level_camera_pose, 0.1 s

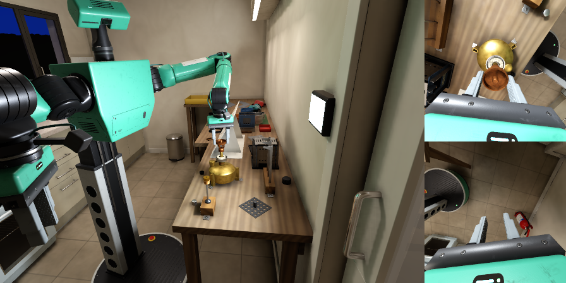R -283 241 277, 0 100 -1, 28 0 -96, 34. L 22 364 941, -1 100 0, -99 -1 -10, 49. Base. Camera 566, -2 36 93, 100 5 0
R429560319500600499528500404034 L506591485499600500401499490049 B500500500

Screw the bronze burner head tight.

R429560319500600499528499404034 L506591485499600500401499489060
